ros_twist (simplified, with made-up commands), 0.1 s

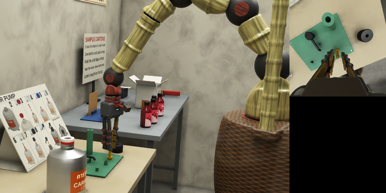R 591 201 814, 0 0 -100, -3 -100 0, 25. Camera -393 1386 1297, 56 -81 -18, -81 -58 6

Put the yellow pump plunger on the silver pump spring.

twist: {linear: {x: 0.000, y: 0.000, z: 0.000}, angular: {x: 0.00, y: 0.00, z: 0.00}}
gripper: {position: 0.000}
